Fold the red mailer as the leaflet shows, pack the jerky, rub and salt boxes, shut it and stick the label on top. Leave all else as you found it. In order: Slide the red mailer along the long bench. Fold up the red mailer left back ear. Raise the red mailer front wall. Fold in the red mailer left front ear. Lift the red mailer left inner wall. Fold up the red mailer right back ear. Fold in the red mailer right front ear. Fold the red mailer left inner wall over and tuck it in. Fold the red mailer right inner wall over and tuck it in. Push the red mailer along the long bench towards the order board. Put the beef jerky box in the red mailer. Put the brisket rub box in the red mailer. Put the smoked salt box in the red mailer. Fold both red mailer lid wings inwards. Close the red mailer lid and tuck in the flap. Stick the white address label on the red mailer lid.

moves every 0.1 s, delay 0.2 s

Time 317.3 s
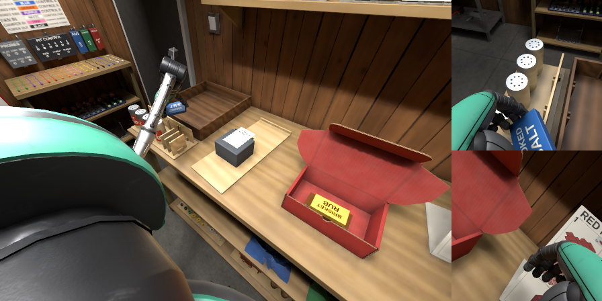C544 R618602270511596527536471589072t515503625i521590626m504590625r488591622l472592608e604540153 L448593410525583550596474496081t516500625i521403626m504404625r486405622l473407608e437585314 E540542

L531504471503526503500e484514475
L523508467498531508500e478509476
L520509467496533510500e476504479
L520510467495533511500e476501482
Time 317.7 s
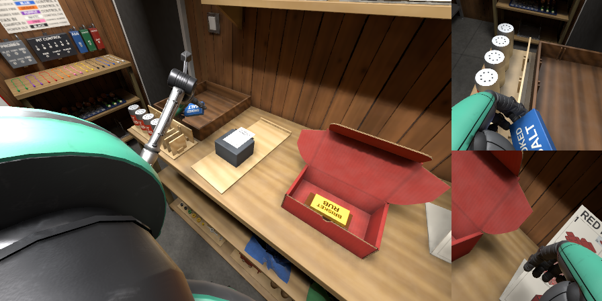C544 R618602270511596527536471589072t515503625i521590626m504590625r488591622l472592608e603540153 L465593401542576551590473467081t516500625i521403626m504404625r486405622l473407608e437593304 E540542

L520510467495533511500e478498485
L521510466496533511500t499490500m499505500r502502500e479496487
L522509466496533511500
L523509467497533510500
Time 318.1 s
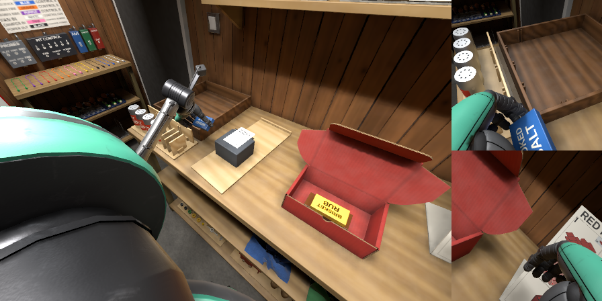C544 R618602270511596527536471589072t515503625i521590626m504590625r488591622l472592608e604540153 L475597386547585524568482429081t516500625i521403626m504404625r486405622l473407608e428594296 E540542

L528507470500533508500t499488500i500506500l499500500
L534507472502533507500
L538505474505533505500
L541503475506533503500e493493503
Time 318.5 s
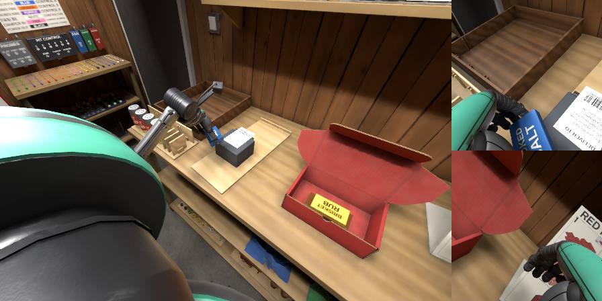C544 R618601270511596527536471589072t515503625i521590626m504590625r488591622l472592608e604540153 L486601371540591501528488405081t515500625i521404626m504404625r487405622l473408608e421592292 E540542

L542503475507533502500t501487501m500505500e495492507
L542503475507534502500
L542503476507533502500
L542503476507533502500
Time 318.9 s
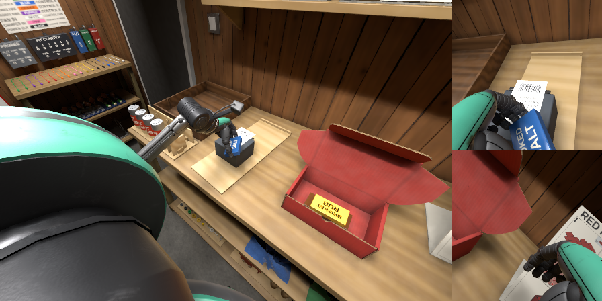C544 R618602270511596527536471589072t515503625i521590626m504590625r488591622l472592608e604540153 L504603359533594491480498402081t515500625i521404626m504404625r487405622l472409608e418590293 E540542

L542503476507533502500
L542503476507533501500
L542503476507533501500
L542503476507533502500
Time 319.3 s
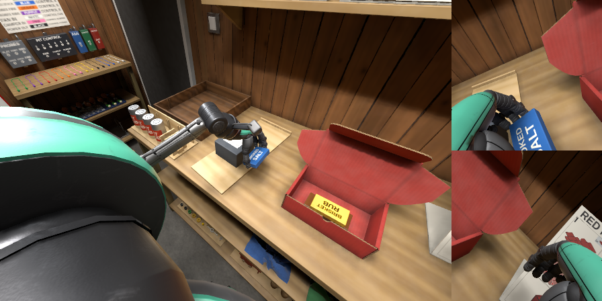C544 R618602270511596527536471589072t515503625i521590626m504590625r488591622l472592608e604540153 L522604348524596487435506424081t516500625i521404626m504404625r487405622l472408608e421587301 E540542

L542503476507533502500
L542503475507533502500
L542503476507532502500
L543503476507532501500
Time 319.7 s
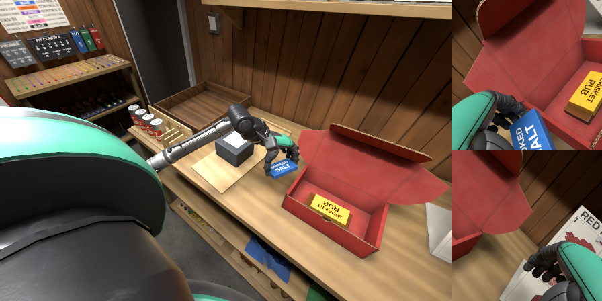C544 R618602270511596527536471589072t515503625i521590626m504590625r488591622l472592608e604540153 L541606337514598487406509466081t516500625i521404626m504404625r487405622l472408608e433586310 E540542

L543503475507533501500
L542503474507533502500
L542502475507533502500
L539502477507530501500
